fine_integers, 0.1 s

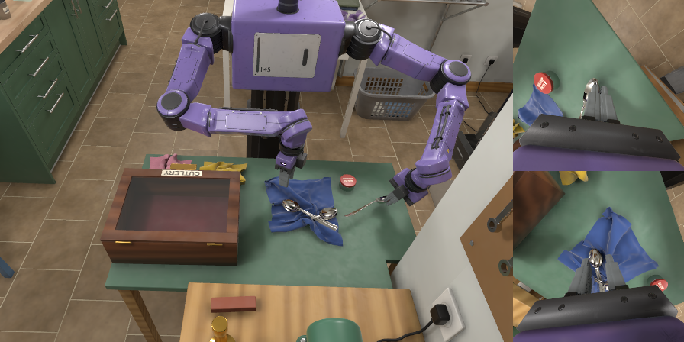R 423 9 115, 0 0 -100, -89 46 0, 28. L 445 344 49, -25 -20 -95, 76 56 -32, 4. Base. Camera 1150 -117 931, -68 3 -73, 0 100 4
42327,895,11483,16312,-26843,36,2801,44524,34420,4909,-13423,-26560,4427,366,0,0,0

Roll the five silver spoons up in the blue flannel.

42817,-941,11871,16777,-26553,37,2801,43582,34646,4170,-11653,-27128,5130,394,-1,0,6
